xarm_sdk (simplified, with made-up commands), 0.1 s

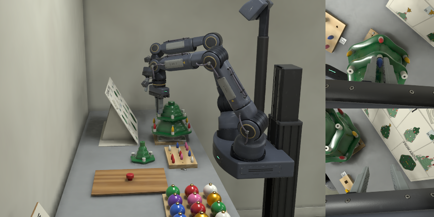R 485 -291 1064, 20 36 -91, 87 -50 0, 42. L 457 -46 1011, 0 0 -100, 50 -87 0, 12. Base. Camera 605 1850 1524, -8 -96 -26, -100 9 0
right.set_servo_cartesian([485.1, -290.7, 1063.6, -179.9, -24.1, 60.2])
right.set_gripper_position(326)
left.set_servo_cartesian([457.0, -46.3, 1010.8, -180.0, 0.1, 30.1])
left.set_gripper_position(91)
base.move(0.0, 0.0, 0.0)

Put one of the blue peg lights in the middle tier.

right.set_servo_cartesian([485.1, -290.8, 1063.5, -179.8, -24.1, 60.2])
left.set_servo_cartesian([456.9, -46.3, 1010.5, -179.9, 0.1, 30.1])
left.set_gripper_position(183)
